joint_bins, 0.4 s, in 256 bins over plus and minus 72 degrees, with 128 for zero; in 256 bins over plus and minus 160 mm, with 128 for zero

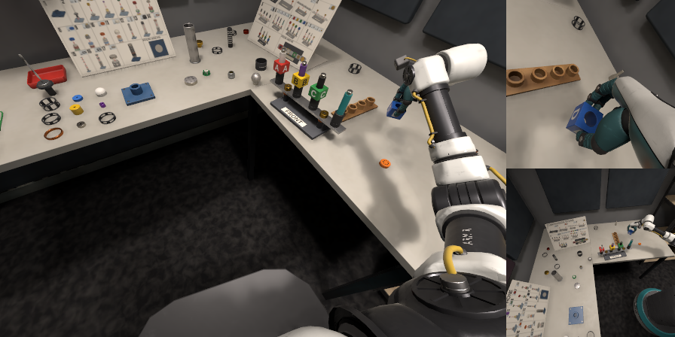R joints 35 58 78 36 -79 28, 501 -659 119, 0 -1 -100, 76 -65 1, 37, tips 15 19 124, 24 71 125, 6 71 125, -10 41 57, -21 40 52. Torso joints 255. Base. Head -18 48. Camera 120 -30 542, 55 -20 -81, -31 -95 3

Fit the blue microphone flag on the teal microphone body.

141 130 141 144 112 109 58 128 128 128 128 128 128 128 128 128 128 128 128 127 129 127 128 128 128 128 128 128
